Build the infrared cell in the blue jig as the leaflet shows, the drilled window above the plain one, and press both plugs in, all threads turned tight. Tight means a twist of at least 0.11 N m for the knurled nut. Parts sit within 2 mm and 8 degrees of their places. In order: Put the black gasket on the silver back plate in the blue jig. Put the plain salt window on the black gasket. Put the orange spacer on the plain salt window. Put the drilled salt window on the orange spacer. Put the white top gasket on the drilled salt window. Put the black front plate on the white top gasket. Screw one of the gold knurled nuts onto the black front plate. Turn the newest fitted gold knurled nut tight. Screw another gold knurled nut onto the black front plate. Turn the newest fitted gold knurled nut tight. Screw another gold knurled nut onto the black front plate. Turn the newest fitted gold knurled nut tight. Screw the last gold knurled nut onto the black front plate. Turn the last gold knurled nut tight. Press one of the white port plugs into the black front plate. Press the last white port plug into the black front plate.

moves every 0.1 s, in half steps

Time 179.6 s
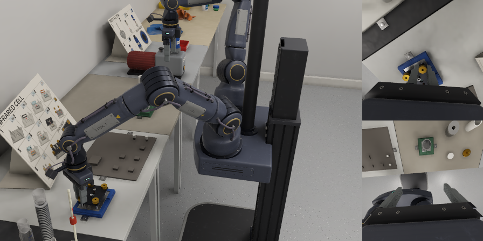C530 R490650650500600500519500598110e565585673 L421717495500600500431500572023e487615498

hold
hold
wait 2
L501482502
L503468508500492500495
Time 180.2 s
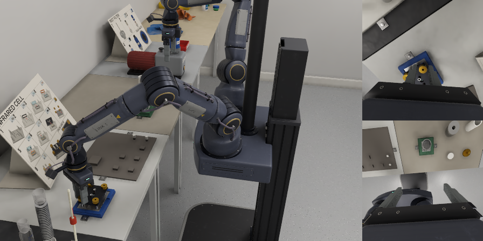C530 R490650650500600500519500598110e565585673 L422716495500600500431500573028e487615498

L511462538500462500500
L524470572500428500500
L529480597500406500500
L533492607500394500500
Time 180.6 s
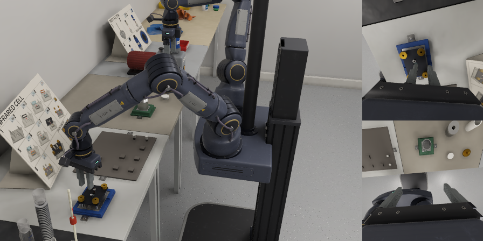C530 R490650650500600500519500598110e565585673 L425710507500600500407500538023e490607505

L535500610500388500500
L535500610500386500500
L534500613502386499500
L534500613502386499500
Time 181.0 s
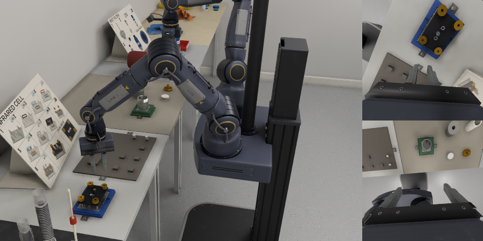C530 R490650650500600500519500598110e565585673 L432710530500600500408500461023e490600517

L535500610500384500500
L534500608500386500500
L535502610502386499500
L535502610502388499500
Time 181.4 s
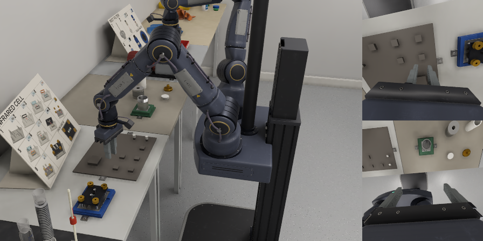C530 R490650650500600500519500598110e565585673 L438711552500600500465500407023e489596532

L533500611500386500500
L535500610500386500500
L533500611501386502500
L534500608501390502500
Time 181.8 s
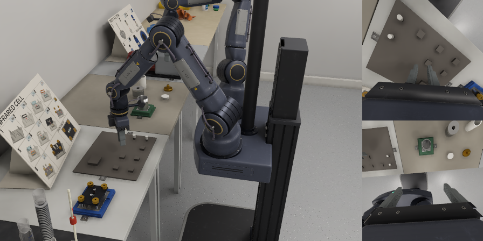C530 R490650650500600500519500598110e565585673 L445711575500600500543500410023e491594551

L533500607502390499500
L533502602502394499500
L528508586500410500500
L523514568500430500500
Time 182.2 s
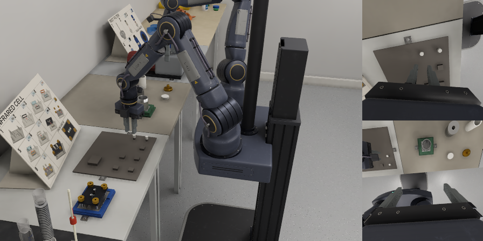C530 R490650650500600500519500598110e565585673 L451712596500600500592500461023e497595571

L514518541501456502500
L506518517503480501500
L501512502
L501504497500500500500
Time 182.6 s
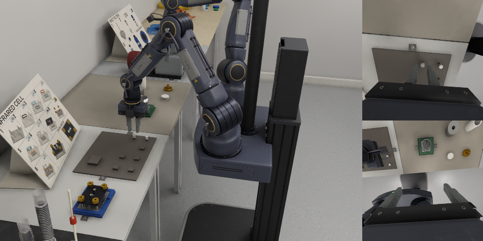C530 R490650650500600500519500598110e565585673 L453716601500600500598500480023e497597577

L502498499500500500500
L502498499
hold
L502508499
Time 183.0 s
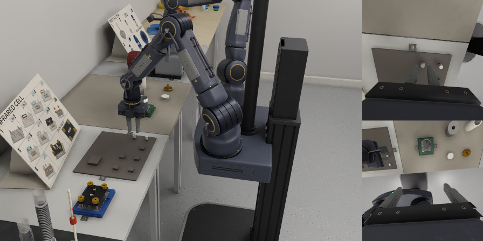C530 R490650650500600500519500598110e565585673 L453716601500600500598500480023e497597577

L502516499
L502522496
L501524497
L502520499
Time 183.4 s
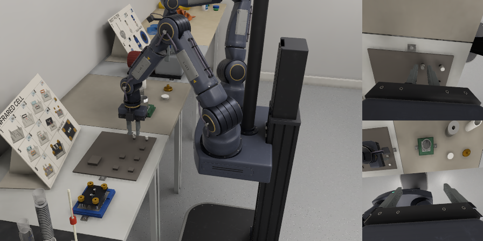C530 R490650650500600500519500598110e565585673 L453720601500600500598500480023e495599579

L502514499
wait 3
L502500499500500500476
hold
hold
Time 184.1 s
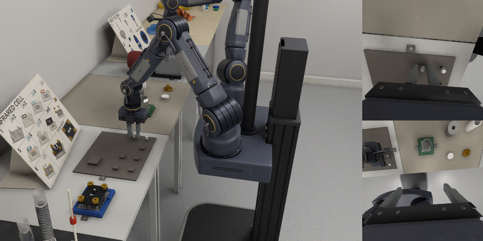C530 R490650650500600500519500598110e565585673 L453722601500600500598500480023e494600580

hold
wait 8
L501498497
hold
hold
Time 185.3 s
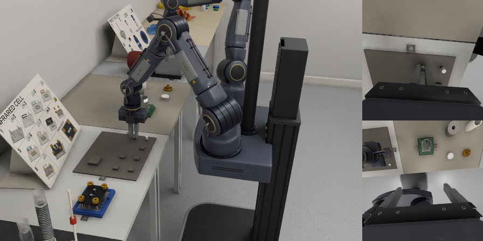C530 R490650650500600500519500598110e565585673 L453722601500600500598500480010e494600579

L501484497
L500468493
L496450474
L492444453
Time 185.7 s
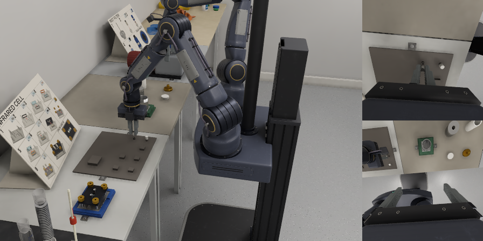C530 R490650650500600500519500598110e565585673 L452717599500600500598500480010e497597576

L483454423
L478474400
L476488388
L476490388
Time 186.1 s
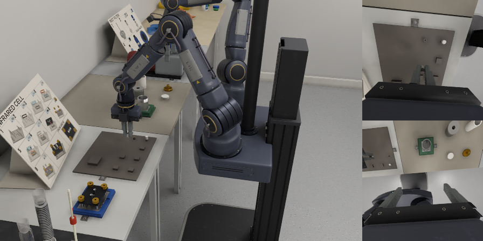C530 R490650650500600500519500598110e565585673 L448710581500600501598500480010e497592564

L476490388
L475490391
L474490389
L474490389
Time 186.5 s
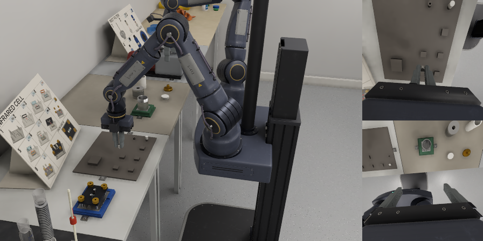C530 R490650650500600500519500598110e565585673 L443708559500600500598500480010e495591551

L477492390
L476492393
L475490391
L476490388498502501500
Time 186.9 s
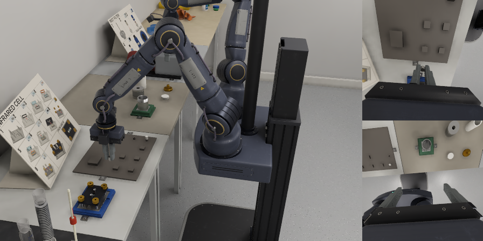C530 R490650650500600500519500598110e565585673 L437707536500600500598500480010e493592540

L477490390
L477492394
L476492397500500500500
L478492403
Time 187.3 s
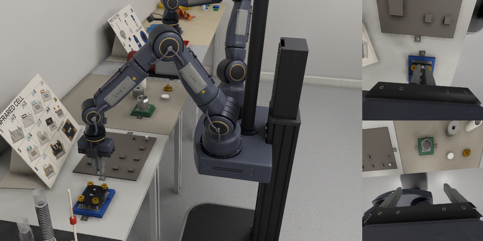C530 R490650650500600500519500598110e565585673 L432705514500600500598500479010e490596531

L482496422
L489500441
L492506460
L495512473
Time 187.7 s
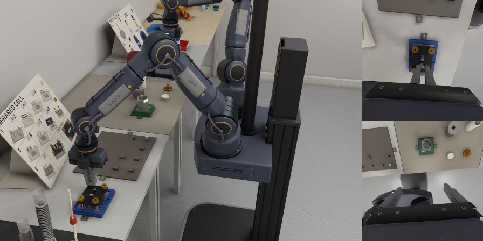C530 R490650650500600500519500598110e565585673 L429705501500600500598500479010e486599526

L499518487
L500518496
L502512499
hold
